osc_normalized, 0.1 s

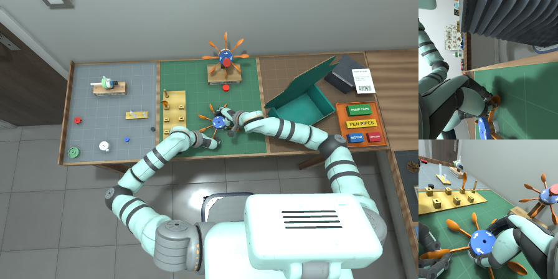R 495 87 30, -14 36 -92, 93 37 0, 47, tips 9 12 104, 17 72 105, 2 71 106. L 428 117 19, 52 -25 -81, 46 89 2, 0, tips 17 -37 103, 18 -44 106, 5 -42 105. Base. Camera 161 147 967, 27 -1 -96, -5 -100 0

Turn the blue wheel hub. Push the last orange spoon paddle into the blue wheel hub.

[0.018, -0.007, 0.012, 0.000, 0.000, 0.000, 0.19, -0.001, -0.030, 0.012, -0.001, 0.026, 0.006, -0.001, 0.013, 0.000, -0.011, 0.006, 0.000, 0.000, 0.000, 0.000, 1.00, 0.006, 0.100, 0.044, 0.013, -0.081, 0.038, 0.000, -0.031, 0.019, 0.000, 0.000, 0.000]
